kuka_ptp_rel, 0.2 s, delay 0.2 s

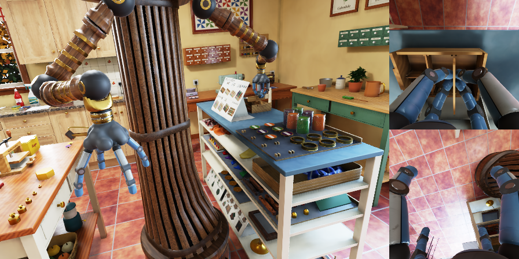R joints -62 -48 69 122 45 -98 -81, 376 -506 155, 0 0 -100, 0 100 0, 195, tips 0 -110 179, 109 0 179, 0 109 179, -109 0 179. L joints 53 56 91 77 -57 -82 64, 25 886 110, -1 0 -100, 96 28 0, 7, tips 0 14 178, 13 -1 179, 1 -13 178, -14 1 178. Torso joints 643. Base. Camera 1030 -733 505, -71 62 -33, 68 73 -9

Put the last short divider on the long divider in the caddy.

L: PTP_REL {A1 0.28, A2 -0.35, A3 0.06, A4 -0.69, A5 0.26, A6 0.49, A7 0.22}
L: GRIP(0.0)
